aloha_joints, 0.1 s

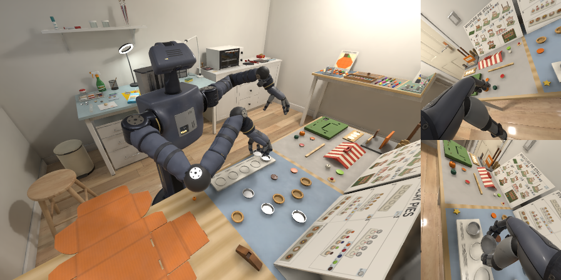R joints 76 1 -71 105 46 -95 61, 444 141 90, 0 0 -100, 86 50 0, 42, tips 15 19 125, 24 75 126, 6 76 125, -10 40 63, -21 40 57. L joints 95 105 -70 127 83 -80 35, 380 450 170, 0 0 -100, -98 -21 0, 96, tips 15 12 123, 21 -106 124, 4 -106 125, -13 -107 122, -28 -104 102. Torso joints 552. Base. Camera 701 -494 621, -54 62 -57, 76 64 -3
[1.656, 1.826, -1.225, 2.224, 1.448, -1.392, 0.612, 1.00, 0.015, 0.012, 0.123, 0.021, -0.106, 0.124, 0.004, -0.106, 0.125, -0.013, -0.107, 0.122, -0.028, -0.104, 0.102, 1.321, 0.022, -1.245, 1.837, 0.801, -1.664, 1.072, 0.43, 0.015, 0.019, 0.125, 0.024, 0.075, 0.126, 0.006, 0.076, 0.125, -0.010, 0.040, 0.063, -0.021, 0.040, 0.057, 0.552, 0.000, 0.000, 0.000]

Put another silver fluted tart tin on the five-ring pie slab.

[1.656, 1.826, -1.225, 2.224, 1.447, -1.392, 0.612, 1.00, 0.015, 0.012, 0.123, 0.021, -0.106, 0.124, 0.004, -0.106, 0.125, -0.013, -0.107, 0.122, -0.028, -0.104, 0.102, 1.275, 0.039, -1.284, 1.844, 0.750, -1.632, 1.084, 0.40, 0.015, 0.021, 0.124, 0.024, 0.073, 0.125, 0.006, 0.075, 0.125, -0.010, 0.041, 0.064, -0.021, 0.040, 0.057, 0.552, 0.000, 0.000, 0.000]
